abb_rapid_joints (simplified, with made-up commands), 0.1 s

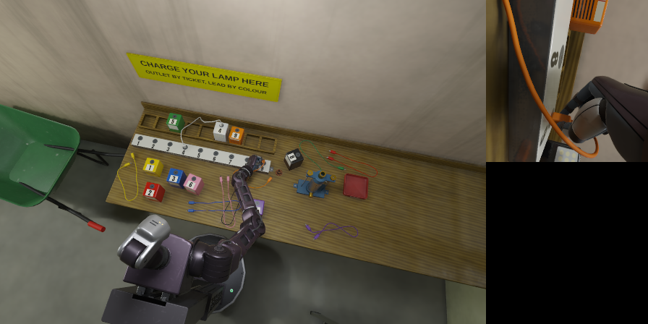R joints 30 21 -49 66 -39 -55 31, 607 -229 54, 36 -77 -53, 93 34 15, 2, tips 10 29 104, 13 49 106, 5 38 53, -8 36 47, -18 35 43. Torso joints 815. Base. Camera 68 -261 1387, 36 9 -93, 21 -98 -1
MoveAbsJ [30.2,20.5,-49.2,66.2,-38.8,-54.7,30.6], v10, fine, tool0;
g_MoveTo 1.6;
Set_thumb [10.4,29.1,103.5];
Set_index [13.1,49.1,105.9];
Set_middle [5.3,37.6,52.5];
Set_ring [-8.2,35.8,46.8];
Set_little [-18.4,35.3,42.8];
Set_torso [815.0];
Set_base [0.0,0.0,0.0];

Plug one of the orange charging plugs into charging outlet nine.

MoveAbsJ [30.1,20.3,-49.4,64.8,-38.8,-54.0,31.2], v80, fine, tool0;
g_MoveTo 0.0;
Set_thumb [16.1,52.9,92.7];
Set_index [19.1,21.9,91.8];
Set_middle [5.3,37.4,52.5];
Set_ring [-8.2,35.8,46.5];
Set_little [-18.1,35.4,43.0];
